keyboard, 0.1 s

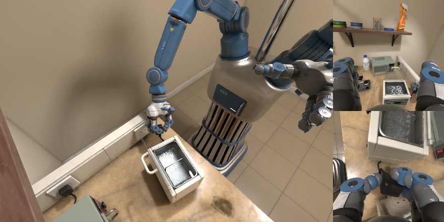R -23 599 389, 5 80 -60, -82 -31 -48, 19, tips 0 -22 114, 16 12 112, -18 27 118. L 248 246 247, -90 7 -42, -43 -14 89, 115, tips 0 72 116, 15 -71 117, -15 -71 117. Camera 729, 0 78 63, 100 0 0

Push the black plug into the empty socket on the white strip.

R> a4 f2 s2 i3 q2 j2 x15
